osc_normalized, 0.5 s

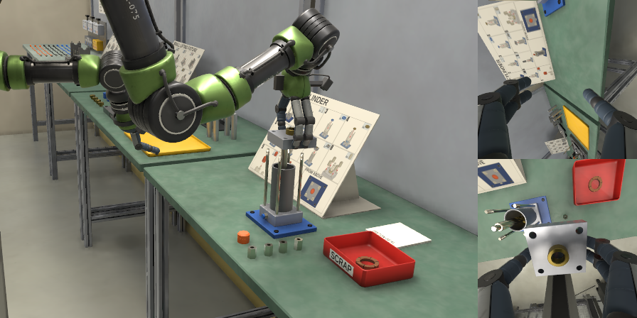R 536 -92 258, -1 -1 -100, -9 -100 1, 73, tips 0 -44 145, 12 46 147, -12 46 147. L 363 228 187, 81 14 -56, -58 29 -76, 80, tips 0 49 145, 12 -48 147, -12 -48 147. Base. Camera -93 -1100 569, 43 85 -30, 90 -44 4

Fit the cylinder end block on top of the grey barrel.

[0.234, 0.496, 0.048, -0.003, -0.001, 0.095, 0.08, 0.000, 0.000, 0.000, 0.000, 0.000, 0.000, 0.000, 0.000, 0.000, 0.000, 0.003, -0.001, 0.000, 0.000, 0.000, -0.27, 0.000, 0.000, 0.000, 0.000, 0.000, 0.000, 0.000, 0.000, 0.000, 0.000, 0.000, 0.000]
